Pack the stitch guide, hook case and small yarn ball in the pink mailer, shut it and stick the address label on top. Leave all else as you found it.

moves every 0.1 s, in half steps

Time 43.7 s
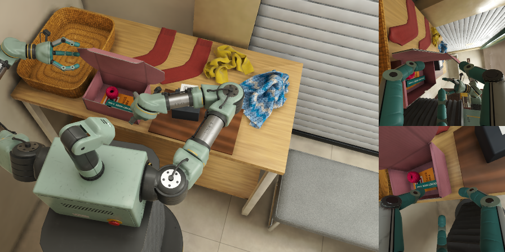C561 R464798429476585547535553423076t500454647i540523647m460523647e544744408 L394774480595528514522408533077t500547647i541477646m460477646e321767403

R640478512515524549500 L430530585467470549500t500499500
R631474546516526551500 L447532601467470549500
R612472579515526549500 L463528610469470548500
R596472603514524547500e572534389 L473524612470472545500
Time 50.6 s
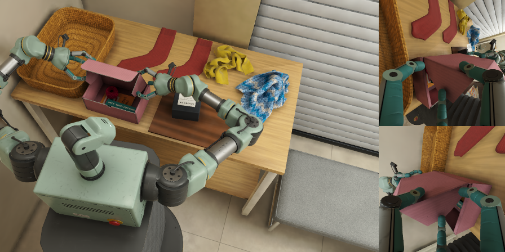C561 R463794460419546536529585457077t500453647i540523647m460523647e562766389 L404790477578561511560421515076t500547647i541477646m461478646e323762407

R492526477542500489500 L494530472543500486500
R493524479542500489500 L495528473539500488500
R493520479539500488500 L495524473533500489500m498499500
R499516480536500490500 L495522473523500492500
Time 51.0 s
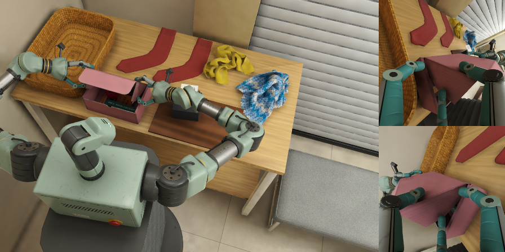C561 R462799457422541547535591479077t500453647i540523647m460523647e564770385 L403795473583550525553415494077t500547647i541477646m460477646e317767398

R503514480533500489500 L495518473
R505514484528500492500 L497516477
R505510488524500494500t500502499 L497512481t500498499
R503508489518500495500 L497510486
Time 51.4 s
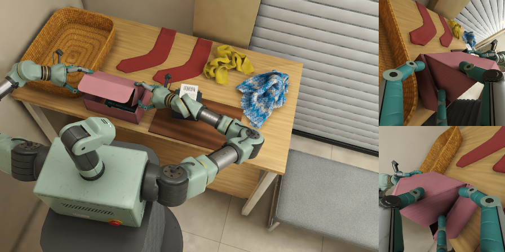C561 R463801454424537553540591494077t500452647i540523647m460522647e564776381 L402798470584547527551415490078t500547647i541477646m460476646e315768393

R501506493513500495500m500501500 L498506488
R502506495m500503500 L500504491t500497500m499501501
hold
Rm499506500
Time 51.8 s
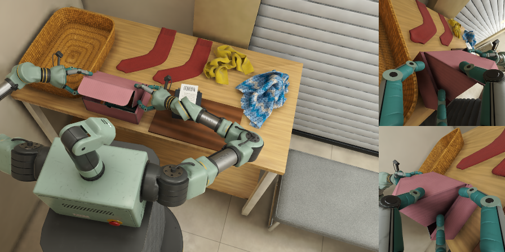C561 R463801454424535555542591499074t500454646i540523647m461518646e564778380 L401799468584547527551415490077t500547646i541477646m460476647e314768392

Rm498507500
Rm498508500 Lt500497500
Rt500501500m498509501
R502504499t500501501m498510501 L499486498498498505500m498501499
R502506499m497511501 L494466501498496513500
Rm497512501 L486434503494494523500t500499500i501499500m497501499
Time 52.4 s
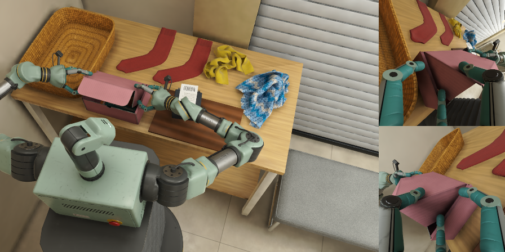C561 R463801454424535555541591499074t500454647i540523647m461519646e564778380 L401798468583549528553416491077t500545646i541477646m459476646e314767393

Rm497513501 L476398506490492532500t500501500m497501500
Rm497514501 L471372509488490542500t500504500i502499500m497500500
Rm497514501 L466358509485486549500m499499500
Rm497515500 L487362498484486556500t500504500i502499500m499498500
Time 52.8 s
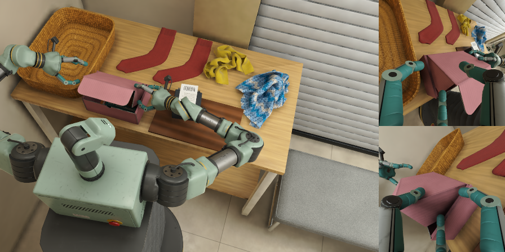C561 R463801454424535555541591499075t500454647i540523647m461519647e564778380 L396781470570566528569428498081t500548646i542476646m457477646e314755398

R502508499502500499500m497516500 L521376475481484562500t500503500
Rt500501499 L561402452482482564500t500503500i502498500m499498500
Rm496517500 L591436433484482563500
Rt500500499 L611466423485484558500t500503500i502498500m498498500
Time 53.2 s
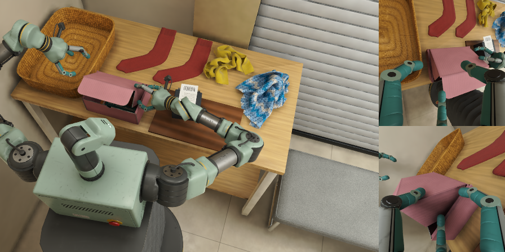C561 R463801454424534555541591499074t500454646i540523647m461520647e564778380 L402765464541588525589455510085t500551646i544474646m456475646e325740412

Rm496518500 L621488416486486555500t500502500
L614512421487488548500t500502500i502499500
Rm496518499 L599542431490490541500
Rm495519499 L571564451493492529500
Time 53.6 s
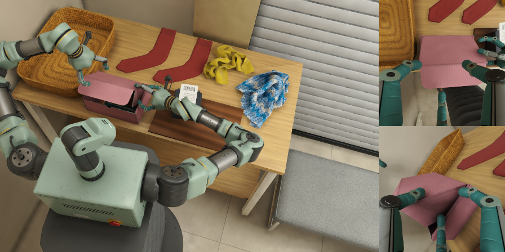C561 R463801454424534555540591499075t500454646i540523647m460521647e564779380 L419767452514597520596482519089t500553646i545473646m455474646e345729426

L540572469
Rm496520499 L518574486497498506500
Rt500500501m496520499 L504578495
L502574504
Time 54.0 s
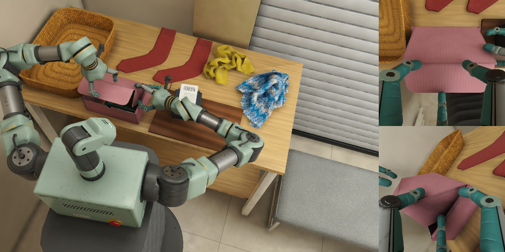C561 R463801454424534555540592499075t500454646i540523647m460522647e564779380 L424779448506598518597490522090t500553646i546473646m455474646e352733430

Rm495520499 L504564512500500500500
R502512499 L507552521m499500500
L510542527
Rm494520499 L511534533i499500501m501501501
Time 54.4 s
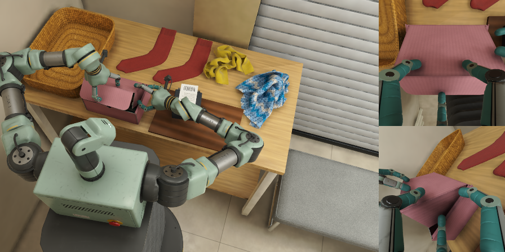C561 R462800454424534555540592500075t500454647i540523647m461522647e564779380 L425788451506598518597490522092t500553646i547473646m452472646e353739431

L512528535
L510522536i498500501
Rm494521499 L509516534t500499500m502502500
L509510529t500495500i493503500m508505500
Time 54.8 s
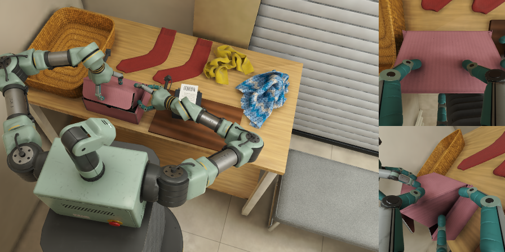C561 R462800454424534555540592500075t500454647i540523647m461522647e564779380 L427792456506598518597491522094t500553646i547474647m449471647e355741432

Rm493521499 L508504523t500493500i492504499m510506500
L506502515
Lt500504500i503498500m505503500
Rm493521498 Li505496500
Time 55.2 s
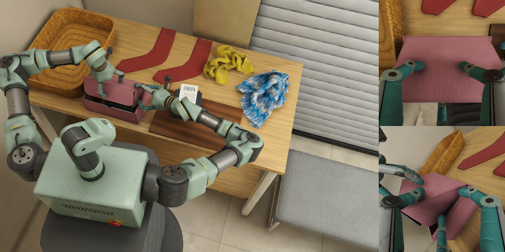C561 R462800454424534555540592500076t500454647i540523647m461523647e564779380 L428793459506598518597490522085t500548646i542476646m452472646e356741433

Lm504503500
Rm492521498 Li502498500m505503500
Lm505504500
Rm492522498 L499500503498500501500i500501500m506504500
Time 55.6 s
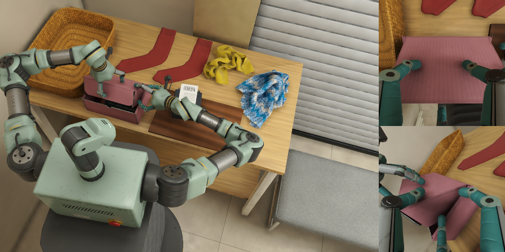C561 R462800454424534555540592500076t500454647i540523647m461523646e564779380 L428793459506598518597490522093t500553646i547473646m452472646e357741433

L500510504488500504500m506504501
L501518506479500507500i499501500m506504501
L500524500486500503500m506504501
L499526494502500499500
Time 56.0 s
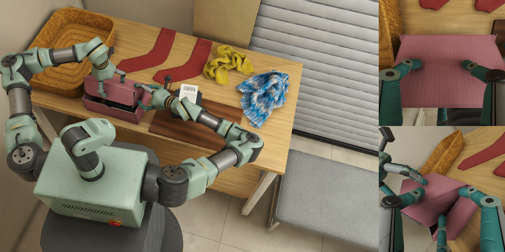C561 R462800454424534555540592500076t500454647i540523647m460523646e564779380 L428795460503599511597494522093t500554646i548474646m452472647e359741434

Rm492522499 L494526485515500494500m507505500
Rm492522499 L494526480523500492500i496499501m508506500
R504512498 L494528480528500492500m509506500
R510510497t500502500i499499500m497510500 L493528479528500492500t500504501i499495501m505503500
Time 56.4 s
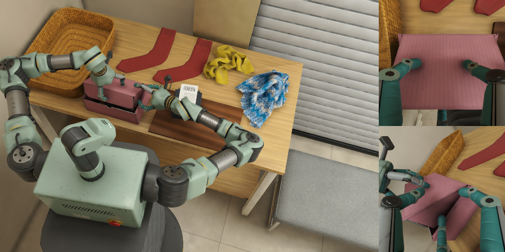C561 R462800454424534555540592500076t500454647i540523647m460523647e564779380 L427798458507597522597488521094t500554646i549475646m451472647e355745432

R522502495494502501500t500501500i499500500m497509500e516474496 L494522480513500495500i500495501
R538494495488502504500t500504500i497498500m501503500e528450494 L496516484497500499500t500506500i501493500m503502500
R548488497485502506500t500504499i496498499m504500499 L498510488488500504500t500507500i502491500m501500500
R554488499483500507500t500507499i491495499m510495498 L497508490487498505500i502491500
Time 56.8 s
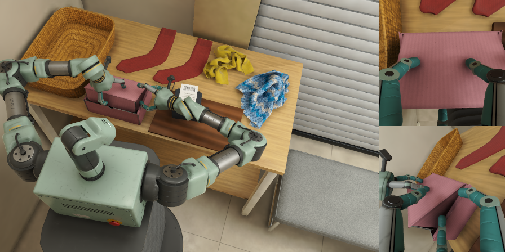C561 R466800454424535555538592495073t500457647i538522646m460524647e567774379 L427801456509596526597486520103t500562647i553473647m449473647e353747431

R550488501484500508500t500509498i488493498m515491497e528408506 L495506491488498504500t500503500i501491500m501498500
R550488505484500508500t500499500i501501500m502498499e523394513 L494506492490498503500t500499500m502498501
R547492511484504508500i505503501e518440500 L494504492489500501500t500498500i498495500m502498500
R559494516480506509500t500497501i505503501m496502501e515502476 L493508490488500502500t500499500i499495500m499497500
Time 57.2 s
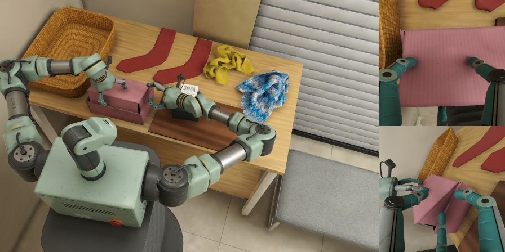C561 R474799454422535551534593488058t500461646i531518645m469519646e572761379 L427801455507597522597488521110t500565646i556467646m449471647e354747431

R575496517475504513500e514550454 L493510490484500504500i498496500m498498500
R593496517469502519500t500504500i497498500m503498500e513562448 L494512489480498506500t500501500i499496500m495498500
R607494518465502523500i496498500m503498500e511548456 L497512490479498507500i500498500
R620492522461502525500t500506499i491495499m508495499 L496514488476498506500i499499500
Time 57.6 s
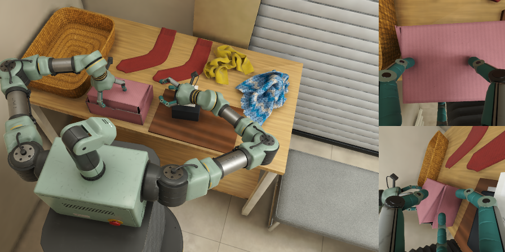C561 R488800458421537548526592471060t500462646i533519646m467519646e574768371 L426803454504599514597493522114t500566646i557464646m446468647e355747432

R624492525458504527500t500501500i499500500m500500501 L495516491476500506500t500499500
R628492527458504527500t500504499i496498499m504498499 L495516491476500506500t500499500i498501500
R628494527458504527500t500503501i498499501m502499501 L496516493478500505500i497501501
R628494527458504527500m504498500 L497514495480500506500i497502501
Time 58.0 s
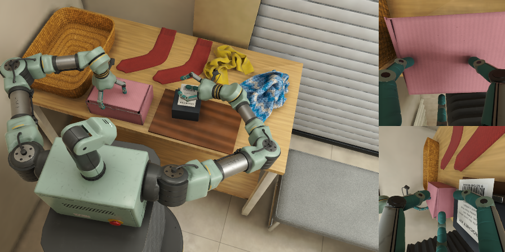C561 R506799461417536542513587452053t500465646i530517646m470517646e575769369 L426805453501600503597498523115t500566646i558465646m445468647e358748433

R627494526458504527500t500503501i497498501m503498501 L497512495484500504500t500499500
R620498525457506525500t500505500i496497500m504498500 L498508496486500503500i496502501
R601508524457506525500t500506500i495497500m504497500 Li495503501
R574520520459506524500t500503499i497498499m503498499 L497504495i494503501
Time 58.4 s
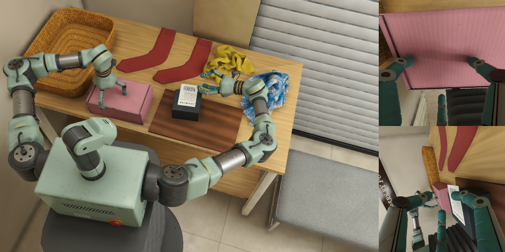C561 R529800466412532535498572431042t500471647i525514647m475515647e571768376 L426807453498600495597503522115t500565646i559465646m445468647e360748434

R530540514459504524500t500506498i493496497m507496497
R493554508462504522500t500503500i498499500m502499500 Li494504501
R468558503466504518500t500503499i496498499m503498499 Li493504501
R464550501475504513500t500501501i500500502m500500502
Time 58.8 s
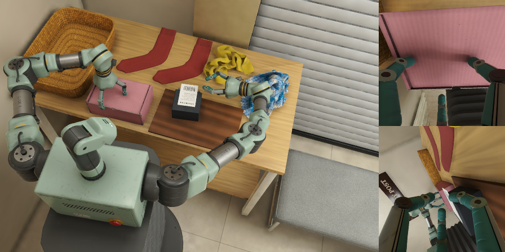C561 R531807468409527531488555417032t500475646i521512646m479512646e563771385 L426807453498600494597504522114t500565646i558466646m445468647e360748434

R472532499484502508500t500501500i499499500m501499500 Li493504502
Rt500504499i495497498m505497498 Li493504502
Rt500501500i498499500m501499500
R495498496t500503499i495497498m505498498 Li493504501
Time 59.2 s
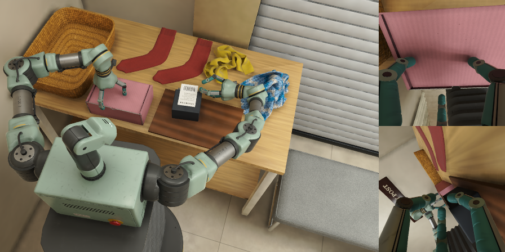C561 R528811469408526530486548414026t500478645i518510645m482510645e561774387 L426807453498600494597504523113t500565646i557467647m445468647e360747434

Rt500499501i501500501m499501501
Rt500498501i502501501m498501501 L498502496
R489494497t500500501i500500501m500500501 L498492496
R476492497t500500501i502502501m498501501 L498474496
R464492496 L498458496
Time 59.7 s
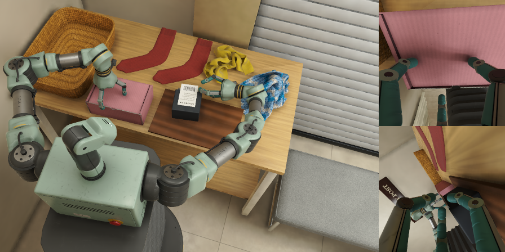C561 R528811469408526530486548414027t500477646i518510646m481511646e561774386 L426807453498600494597504522110t500565646i553469647m445468647e360747434

R458494497 L498446496i502499500
R460496497 L498454496i505497499
R462496497 L498470496
R471496497
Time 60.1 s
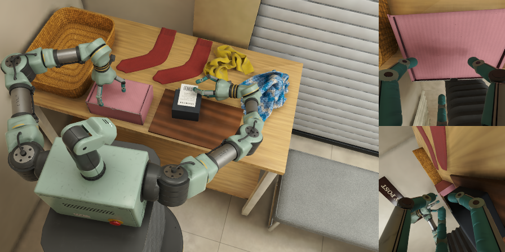C561 R521811469408526530486548414029t500478647i519512646m480511646e563775384 L426799452498600493597503522111t500565646i554469647m445468647e360743434

hold
hold
hold
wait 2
R496498497
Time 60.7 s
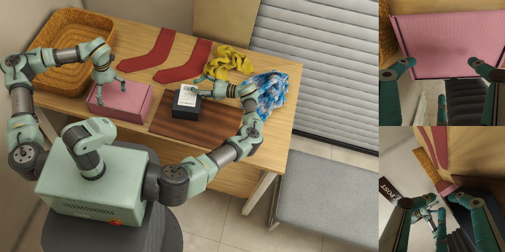C561 R519811469408526530486548414029t500478647i519512646m480511646e563775384 L426799452498600493597503522112t500565646i556468646m445468647e360742434

L495496498
R495498498
hold
hold
